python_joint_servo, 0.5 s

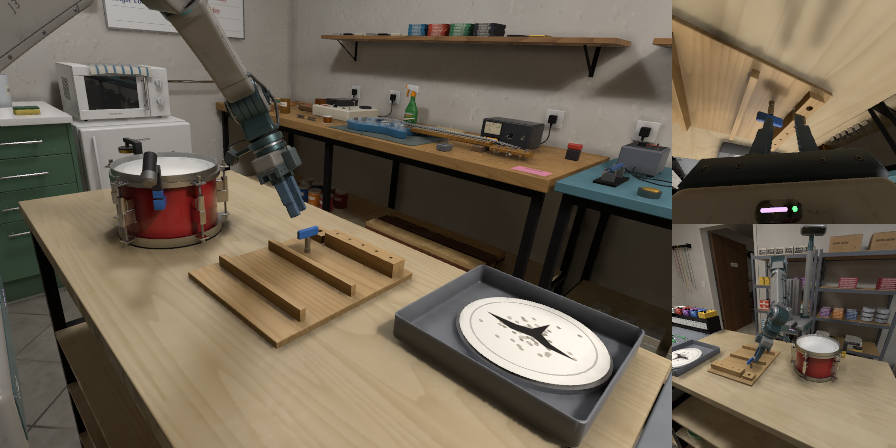R joints -20 48 8 85 -44 52 106, 650 161 93, 26 -39 -88, 79 61 -4, 30. Torso joints 573. Base. Camera 198 -491 381, 60 70 -37, 77 -63 6
arm.servo_j([-0.349, 0.835, 0.132, 1.491, -0.771, 0.906, 1.855])
arm.gripper.move(0.030)
torso.move(0.573)
base.move(0.000, 0.000, 0.000)

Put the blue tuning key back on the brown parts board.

arm.servo_j([0.087, 0.841, 0.522, 1.518, -0.654, 0.853, 0.902])
torso.move(0.572)
